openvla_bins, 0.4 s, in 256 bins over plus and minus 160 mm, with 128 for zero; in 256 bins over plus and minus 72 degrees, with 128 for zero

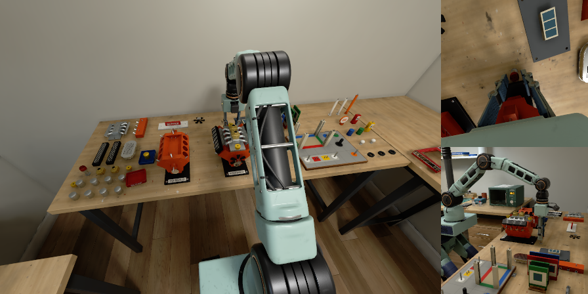R 55 -89 843, 0 71 70, 99 -11 11, 36. Base. Camera 1391, 0 -70 -71

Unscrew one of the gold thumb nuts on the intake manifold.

128 105 104 128 139 140 67 128 128 128
